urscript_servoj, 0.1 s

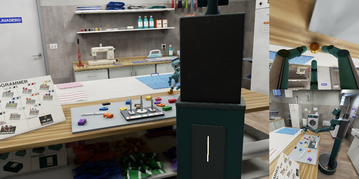R joints -25 59 54 -25 -83 -81, 717 282 56, 39 46 -80, -46 85 26, 50, tips 0 -33 152, 29 17 152, -29 17 152. Torso joints 538. Base. Camera -1010 -24 473, 92 32 -23, 32 -95 -5
servoj([-0.4305, 1.0330, 0.9408, -0.4411, -1.4504, -1.4143])
rq_move(168)
set_thumb([0.000, -0.033, 0.152])
set_index([0.029, 0.017, 0.152])
set_middle([-0.029, 0.017, 0.152])
set_torso([0.538])
set_base([0.000, 0.000, 0.0000])

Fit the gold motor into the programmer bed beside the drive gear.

servoj([-0.4315, 1.0411, 0.9045, -0.4390, -1.4219, -1.4087])
rq_move(169)
set_middle([-0.029, 0.017, 0.153])
set_base([0.000, 0.000, -0.0003])
